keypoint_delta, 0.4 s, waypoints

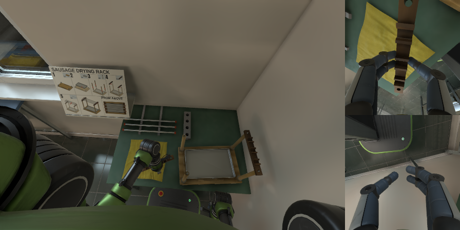R 231 1075 -39, 1 100 7, 20 -7 98, 16, tips 0 -18 145, 12 16 146, -12 16 146. L -96 923 204, -7 98 19, 36 20 -91, 20, tips 0 18 144, 12 -19 146, -12 -19 146. Base. Camera 1825, 0 86 51, 100 0 0

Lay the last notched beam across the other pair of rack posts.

R500500500501500505499500496i500500500m500500500 L551414521491498506483505465t500476488i500520492m500521492 B500500500
